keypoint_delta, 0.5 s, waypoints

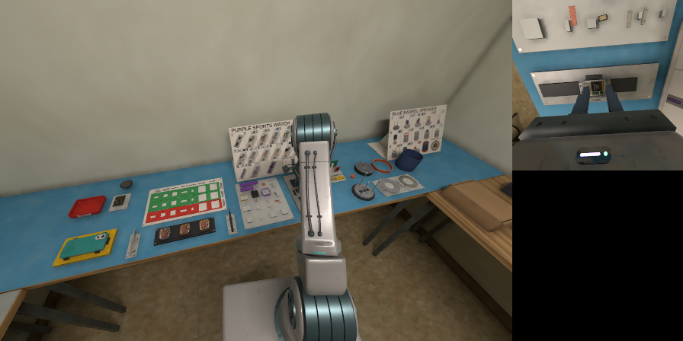R 220 728 626, 0 100 0, -25 0 97, 30. Base. Camera 771, 0 70 72, 100 0 0

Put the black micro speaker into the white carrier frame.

R482501498504501519495501481 B500500500
